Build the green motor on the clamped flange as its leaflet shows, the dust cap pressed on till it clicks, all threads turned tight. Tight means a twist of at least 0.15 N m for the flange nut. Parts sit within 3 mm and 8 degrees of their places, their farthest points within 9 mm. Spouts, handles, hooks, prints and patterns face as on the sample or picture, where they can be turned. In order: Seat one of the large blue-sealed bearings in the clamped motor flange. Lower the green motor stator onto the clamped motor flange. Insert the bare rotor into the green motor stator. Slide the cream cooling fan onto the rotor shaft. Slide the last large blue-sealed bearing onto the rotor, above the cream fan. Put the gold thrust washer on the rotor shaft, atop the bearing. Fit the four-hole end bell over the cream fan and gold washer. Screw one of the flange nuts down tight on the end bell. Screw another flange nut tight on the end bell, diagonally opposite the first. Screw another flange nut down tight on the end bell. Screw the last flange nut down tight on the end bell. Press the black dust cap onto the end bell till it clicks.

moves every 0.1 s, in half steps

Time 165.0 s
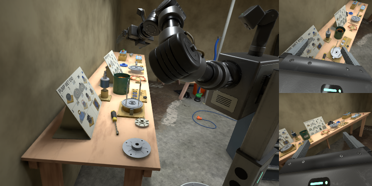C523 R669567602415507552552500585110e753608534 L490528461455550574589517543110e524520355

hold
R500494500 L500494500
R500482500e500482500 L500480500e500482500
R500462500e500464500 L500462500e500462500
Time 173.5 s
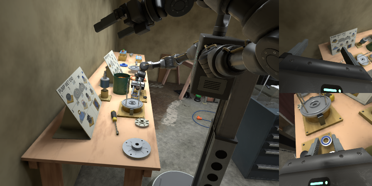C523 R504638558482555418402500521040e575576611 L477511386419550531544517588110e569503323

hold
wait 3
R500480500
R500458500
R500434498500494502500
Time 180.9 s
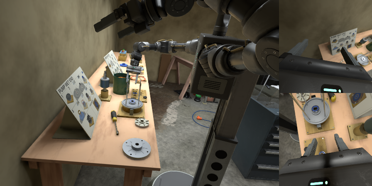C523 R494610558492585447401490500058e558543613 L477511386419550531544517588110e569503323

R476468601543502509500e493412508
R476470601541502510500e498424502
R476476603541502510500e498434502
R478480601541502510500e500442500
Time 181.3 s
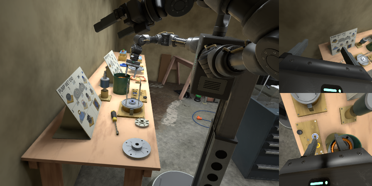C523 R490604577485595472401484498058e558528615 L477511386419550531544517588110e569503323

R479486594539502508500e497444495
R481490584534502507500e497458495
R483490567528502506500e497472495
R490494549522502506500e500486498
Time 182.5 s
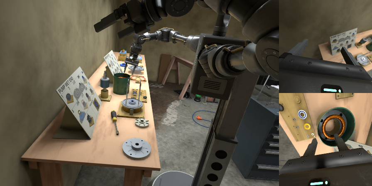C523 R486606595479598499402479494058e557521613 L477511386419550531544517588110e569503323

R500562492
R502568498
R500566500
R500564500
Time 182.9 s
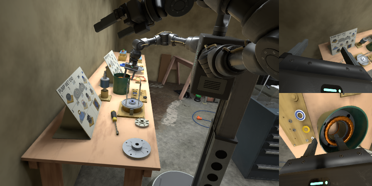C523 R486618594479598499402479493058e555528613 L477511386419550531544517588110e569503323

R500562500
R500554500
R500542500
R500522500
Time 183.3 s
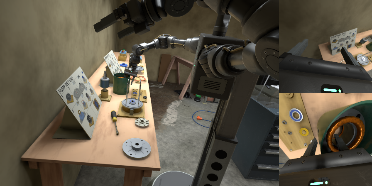C523 R486627594479598499402479493058e554534611 L477511386419550531544517588110e569503323

hold
hold
R500498500500500500473
hold
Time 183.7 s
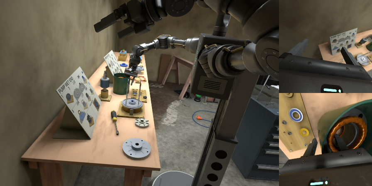C523 R486628594479598499402479493051e554535611 L477511386419550531544517588110e569503323

R500500500
hold
hold
hold
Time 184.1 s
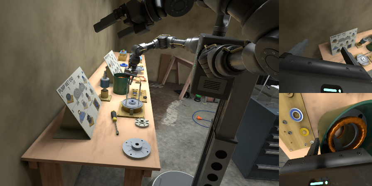C523 R486628594481598499402481493042e553534611 L477511386419550531544517588110e569503323

R500482500
R500464500
R500444500
R496428499
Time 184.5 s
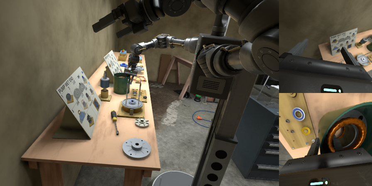C523 R487627594485599498401485493042e553533610 L476511387419550531544517588110e569503323

R495430495
R497432495
hold
hold
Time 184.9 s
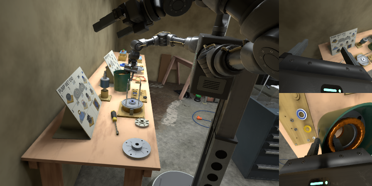C523 R487619594485599499401485493042e553529610 L476511387419550531544517588110e569503323

R497472496
hold
R499464496499500516500
R501450494500500520500
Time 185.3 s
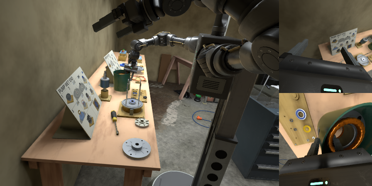C523 R487619595484599499401484494042e553528611 L476511387419550531544517588110e569503323

R502434491500500520500
R502424491500498520500
R502422491499498516500
R501426494
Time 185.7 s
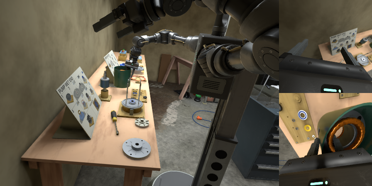C523 R487610594481598499402481493042e556524613 L476511387419550531544517588110e569503323

R501438494
R499454494
hold
R501472496
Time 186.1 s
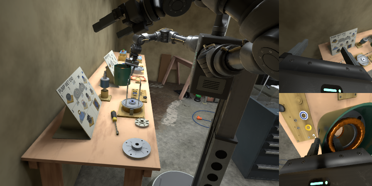C523 R487607593481598499402481493042e556522613 L476511387419550531544517588110e569503323

hold
R501472496499500515500
hold
R503464487499500516500
R509448474
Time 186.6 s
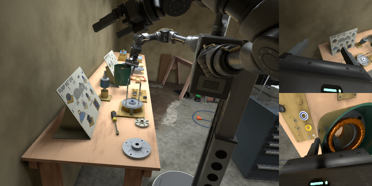C523 R487606593481598499402481493042e557522613 L476511387419550531544517588110e569503323

R515428454
R521410436e500448492
R527398423e496432482
R529388412e497416476
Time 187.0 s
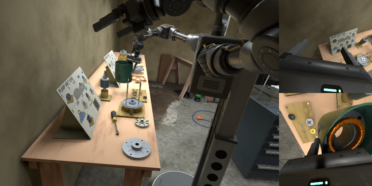C523 R490596584481598500402481494042e556514611 L476511387419550530544517588110e569503323

R532384410e503416475
R534382409497500517500e503408467
R535384411e504408460
R536388409497500515500e503410454
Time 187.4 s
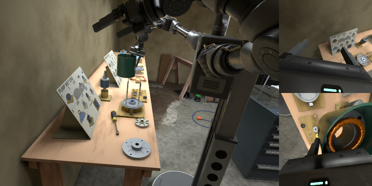C523 R496578565480598499402480494042e555498606 L476511387419550531544517588110e569503323

R535394405e504412448
R538404398e500420443
R541420391e493434438
R543442385e482452434
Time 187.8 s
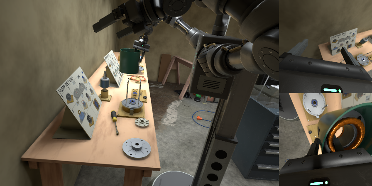C523 R502565546480598499402480494042e553484596 L476511386419550531544517588110e569503323

R545464380e473464428
R545478380e469472419
R540484389497500513500e471476418
R535486403e476478423
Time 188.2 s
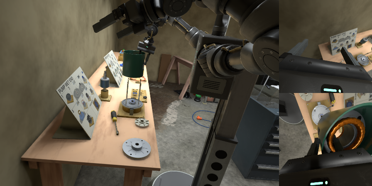C523 R510565525480598499402480494042e546480582 L476511386419550531544517588110e569503323

R529484423e482480434
R523482444e491482449
R514480469e499486467
R505478487e507486482
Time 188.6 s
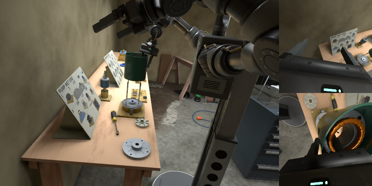C523 R513566514480598498402480494042e541479573 L476511386419550531544517588110e569503323

Re508484490
Re509484494
Re509484496
Re509484496
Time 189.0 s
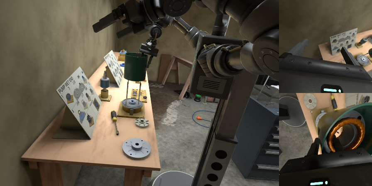C523 R513566515480598498402480494042e541479572 L476511386419550531544517588110e569503323

R504476499499500515500e511486496
R504476499e509484496
Re509484496
Re509484496
Re509484496
R505474497e513484495
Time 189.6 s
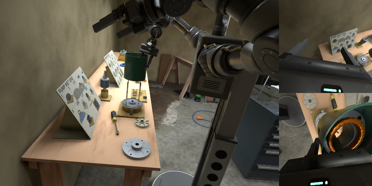C523 R513566515479598499402479494042e541479572 L476511386419550531544517588110e569503323

R505472497e513482495
R505472497e514480497
Re511482496
Re511486496
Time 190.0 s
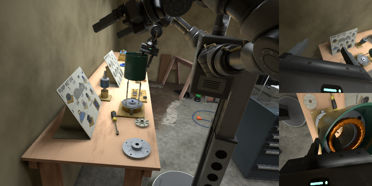C523 R513566514479598498402479494042e541478572 L476511386419550531544517588110e569503323

Re511486496
Re511486496
Re511486496
Re509486496
R504488499499500515500e507494494
R504502499e500504492
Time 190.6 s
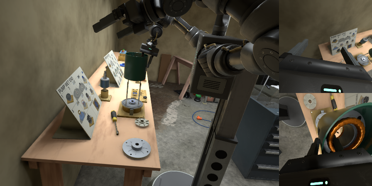C523 R513567514478598498403478495042e541478572 L476511386419550531544517588110e569503323

R504520499e492516491
R504530497e486522491
R504538497e483526489
R504544499e481530488
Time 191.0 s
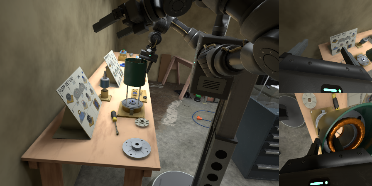C523 R513577514479598498402479494042e537485571 L476511386419550531544517588110e569503323

R504548499e481534486
R504552499499502515500e479538486
R504560499e477546486
R504568499e474554485
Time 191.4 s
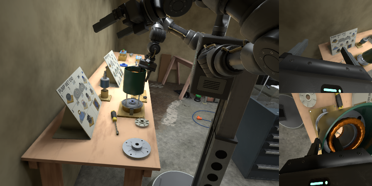C523 R513592514478598498403478495042e532495570 L476511386419550531544517588110e569503323

R504566499e480540490
R504560499e483536487
R504544499e488526490
R506526499e491520494
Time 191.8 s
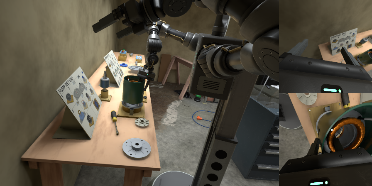C523 R513607515479598498402479495042e527507568 L476511386419550531544517588110e569503323

R504510497e495508495
R504502499
R504500499
R504498499
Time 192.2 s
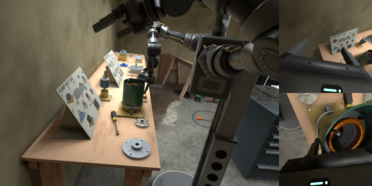C523 R513612514478598498403478495042e526511567 L476511386419550531544517588110e569503323

R502492500
hold
hold
R500500498502500500511
hold
